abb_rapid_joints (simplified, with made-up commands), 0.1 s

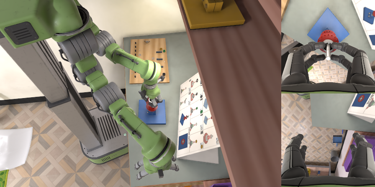R joints 75 -8 84 41 109 160 44, 192 -622 262, 0 0 -100, 98 -18 0, 126, tips 18 -74 147, 18 74 147, -18 74 147, -18 -74 147. L joints -64 22 36 44 46 -129 -141, 316 -282 148, 0 0 -100, 33 -94 0, 13, tips 19 14 131, 18 -15 131, -18 -14 130, -18 14 131. Torso joints 794. Base. Camera 110 -768 1062, 16 51 -85, 92 -38 -5
T_ROB_R: MoveAbsJ [75.3,-7.9,84.1,40.9,108.9,160.4,44.3], v10, fine, tool0;
T_ROB_R: g_MoveTo 126.1;
T_ROB_R: Set_thumb [18.4,-73.8,146.7];
T_ROB_R: Set_index [18.4,73.7,146.7];
T_ROB_R: Set_middle [-18.4,73.7,146.7];
T_ROB_R: Set_ring [-18.4,-73.7,146.7];
T_ROB_L: MoveAbsJ [-63.8,22.3,36.4,44.2,46.3,-128.8,-140.8], v10, fine, tool0;
T_ROB_L: g_MoveTo 12.8;
T_ROB_L: Set_thumb [18.6,14.2,130.7];
T_ROB_L: Set_index [18.4,-14.5,131.0];
T_ROB_L: Set_middle [-18.4,-14.3,130.2];
T_ROB_L: Set_ring [-18.4,14.2,130.5];
Set_torso [794.2];
Set_base [0.0,0.0,0.0];

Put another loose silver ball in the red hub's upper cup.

T_ROB_L: MoveAbsJ [-63.4,22.3,37.8,43.8,47.5,-130.7,-140.0], v60, fine, tool0;
T_ROB_L: Set_index [18.4,-14.7,130.9];
T_ROB_L: Set_middle [-18.4,-13.7,130.2];
T_ROB_L: Set_ring [-18.4,13.9,130.5];
Set_base [0.1,0.0,0.0];
